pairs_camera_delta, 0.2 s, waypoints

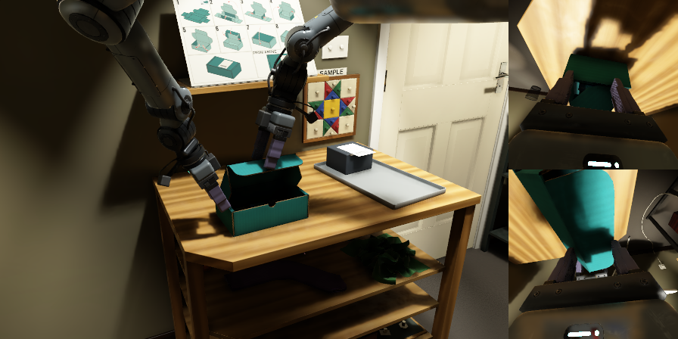R 24 -26 945, -29 93 22, 39 33 -86, 65. L -91 76 963, 41 77 48, -40 -33 86, 70. Base. Camera 1308, -3 -93 -37

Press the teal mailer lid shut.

R: position x=+0 y=+0 z=+0 rotation rx=+0.0 ry=+0.0 rz=+0.0 | L: position x=+2 y=+6 z=+4 rotation rx=+0.0 ry=+0.4 rz=+0.1 | base forward=+0 left=+0 turn_left=+0.0
